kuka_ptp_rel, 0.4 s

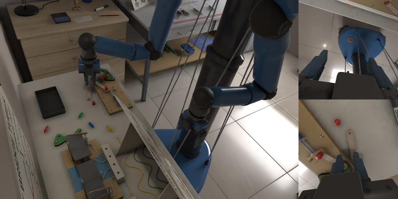R joints 13 2 110 0 -112 -76, 432 -297 72, 1 0 -100, 89 -46 1, 25. L joints -10 -34 139 0 -105 10, 223 190 70, 0 0 -100, 0 -100 0, 94. Torso joints 725. Base. Camera 750 521 838, -46 -54 -71, -82 57 10

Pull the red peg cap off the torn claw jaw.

R: PTP_REL {A1 9.49, A2 -9.98, A3 10.97, A4 0.01, A5 -1.06, A6 -9.48}
L: PTP_REL {A1 0.21, A2 0.19, A3 -0.15, A4 0.03, A5 -0.10, A6 -0.20}
